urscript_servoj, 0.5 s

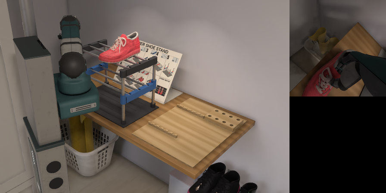R joints -73 71 45 63 54, 216 643 95, -57 -20 -80, 75 27 -60, 17, tips 15 24 124, 23 55 124, 6 57 124. Torso joints 698. Base. Camera -290 -1239 929, 43 76 -48, 88 -48 2
servoj([-1.2779, 1.2419, 0.7920, 1.1060, 0.9383])
rq_move(210)
set_thumb([0.015, 0.024, 0.124])
set_index([0.023, 0.055, 0.124])
set_middle([0.006, 0.057, 0.124])
set_torso([0.698])
set_base([0.000, 0.000, 0.0000])

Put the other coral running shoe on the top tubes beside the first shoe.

servoj([-1.2772, 1.1081, 0.8019, 1.2313, 0.9378])
rq_move(252)
set_thumb([0.015, 0.035, 0.122])
set_index([0.022, 0.049, 0.123])
set_middle([0.006, 0.050, 0.122])
set_base([0.000, 0.000, 0.0002])
